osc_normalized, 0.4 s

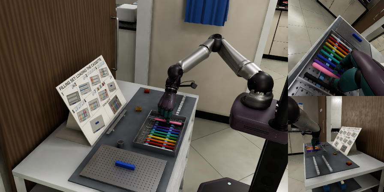R 415 251 914, 0 3 -100, -15 99 3, 0, tips 15 36 124, 16 57 126, 6 45 63, -10 43 55, -22 42 50. Base. Camera 58 1297 1646, 38 -79 -48, -89 -45 5

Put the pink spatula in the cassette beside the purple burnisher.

[0.000, 0.000, 0.000, 0.000, 0.000, 0.000, 1.00, 0.000, 0.000, 0.000, 0.000, 0.000, 0.000, 0.000, 0.000, 0.000, 0.000, 0.000, 0.000, 0.000, 0.000, 0.000, 0.000, 0.000, 0.000]
